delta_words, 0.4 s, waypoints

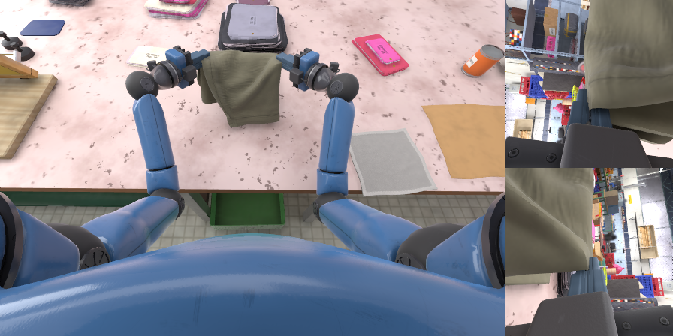R 91 430 581, -63 19 76, -12 -98 14, 3. L -149 430 594, 60 18 78, -11 98 -14, 7. Base. Head 0 64. Camera 680, 0 90 43, 100 0 0

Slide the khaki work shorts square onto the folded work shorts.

R left 2 up 7 away 1 tipaway 0 close 3 L left 1 up 7 tipaway 0 close 6 B500500500
